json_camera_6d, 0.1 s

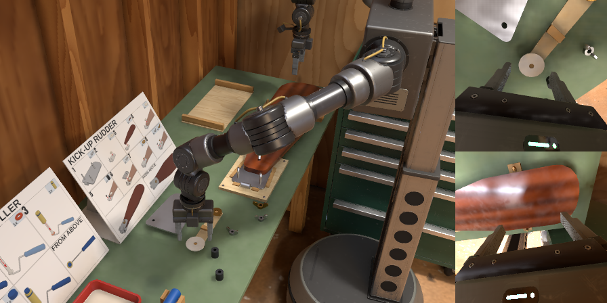R 278 -341 2023, -1 81 59, 32 -56 76, 110. L -94 242 1485, 0 81 59, 100 1 -1, 76. Base. Camera 1124, 0 -81 -59
{"right": {"position": [0.278, -0.341, 2.023], "rotation": [-0.946, -0.199, 0.257, 0.325, -0.556, 0.765], "gripper": 0.110}, "left": {"position": [-0.094, 0.242, 1.485], "rotation": [0.011, -0.592, 0.806, 1.000, 0.010, -0.006], "gripper": 0.076}, "base": [0.000, 0.000, 0.000]}

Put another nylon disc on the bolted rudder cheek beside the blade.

{"right": {"position": [0.278, -0.341, 2.023], "rotation": [-0.946, -0.199, 0.257, 0.325, -0.555, 0.766], "gripper": 0.110}, "left": {"position": [-0.094, 0.245, 1.487], "rotation": [0.010, -0.592, 0.806, 1.000, 0.010, -0.005], "gripper": 0.076}, "base": [0.000, 0.000, 0.000]}
